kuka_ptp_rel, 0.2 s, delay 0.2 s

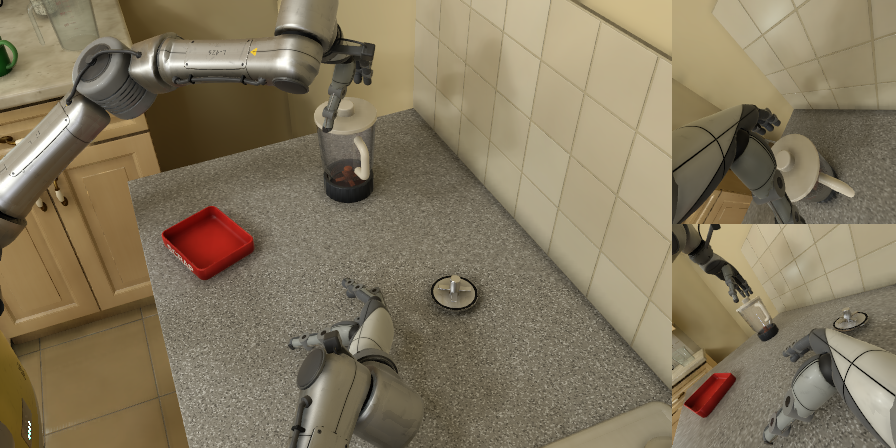R joints 73 80 -54 112 143 -38 30, 582 -143 39, -38 82 -42, 91 42 0, 104, tips 9 -10 133, 26 112 135, 7 113 135, -11 44 72. L joints 121 36 -87 61 84 -104 87, 757 140 185, -1 3 -100, -70 -72 -2, 104, tips 7 23 127, 25 -127 126, 7 -127 127, -11 -127 123. Torso joints 449. Base. Camera 380 -735 768, 27 70 -67, 91 -40 -5

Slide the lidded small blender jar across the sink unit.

R: PTP_REL {A1 -0.13, A2 0.03, A3 -0.01, A4 0.10, A5 0.01, A6 0.10, A7 -0.11}
L: PTP_REL {A1 -0.48, A2 0.82, A3 -1.06, A4 2.62, A5 0.51, A6 1.09, A7 1.98}
L: SET_thumb({thumb_x 0.6, thumb_y -1.3, thumb_z 0.8})
L: SET_index({index_x 0.0, index_y 2.4, index_z 1.8})
L: SET_middle({middle_x 0.0, middle_y 2.9, middle_z 1.5})
L: SET_ring({ring_x 0.0, ring_y 3.8, ring_z 1.9})
SET_torso({t1 1.2})
